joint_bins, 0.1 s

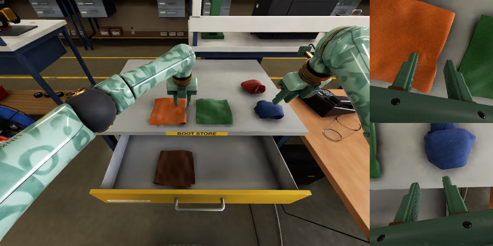R joints 65 46 -29 100 109 -138 71, 581 -343 942, 31 0 -95, 18 -98 5, 34. L joints 92 -4 -73 44 97 -107 79, 659 10 860, 14 0 -99, 0 -100 0, 40. Torso joints 230. Base. Head 0 49. Camera 192 0 1261, 66 0 -75, 0 -100 0

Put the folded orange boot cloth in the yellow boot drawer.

128 128 128 128 128 128 128 78 126 126 128 124 124 133 124 93 128 128 128 128 128 128
